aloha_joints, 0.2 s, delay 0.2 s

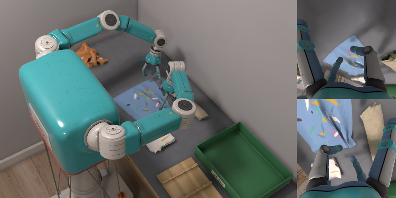R joints 80 19 -76 68 -93 77 -56, 502 -2 101, -3 14 -99, 48 -87 -13, 30, tips 0 -22 123, 96 0 108, 0 22 123, -93 0 111. L joints 90 29 -118 50 -44 73 23, 531 213 62, -30 -5 -95, 96 -1 -30, 30, tips 0 21 123, 96 0 108, 0 -22 123, -97 0 108. Torso joints 438. Base. Camera -270 -937 1484, 37 53 -76, 83 -55 2
[1.566, 0.509, -2.063, 0.868, -0.777, 1.271, 0.397, 0.24, 0.000, 0.021, 0.123, 0.096, 0.000, 0.108, 0.000, -0.022, 0.123, -0.097, 0.000, 0.108, 1.400, 0.332, -1.322, 1.180, -1.630, 1.336, -0.974, 0.24, 0.000, -0.022, 0.123, 0.096, 0.000, 0.108, 0.000, 0.022, 0.123, -0.093, 0.000, 0.111, 0.438, 0.000, 0.000, 0.000]

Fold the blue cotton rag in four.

[1.626, 0.578, -2.084, 1.023, -0.811, 1.177, 0.463, 0.24, 0.000, 0.022, 0.124, 0.096, 0.000, 0.108, 0.000, -0.022, 0.123, -0.097, 0.000, 0.109, 1.414, 0.336, -1.328, 1.197, -1.646, 1.352, -0.667, 0.24, 0.000, -0.022, 0.123, 0.096, 0.000, 0.108, 0.000, 0.022, 0.123, -0.096, 0.000, 0.108, 0.438, 0.000, 0.000, 0.000]
